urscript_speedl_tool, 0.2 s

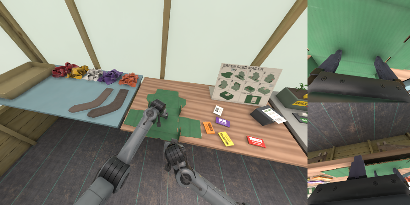R 113 647 249, 12 84 53, -98 1 21, 0. L 41 653 463, 7 93 35, -98 0 20, 94. Base. Camera 672, 0 74 68, 100 0 0

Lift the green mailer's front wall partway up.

speedl(in_tool([-0.114, 0.002, -0.043, 0.00, 0.00, 0.00]), a=5) # right
rq_move(254) # right
speedl(in_tool([0.000, 0.000, 0.000, 0.00, 0.00, 0.00]), a=5) # left
rq_move(0) # left
set_base([0.000, 0.000, 0.00])
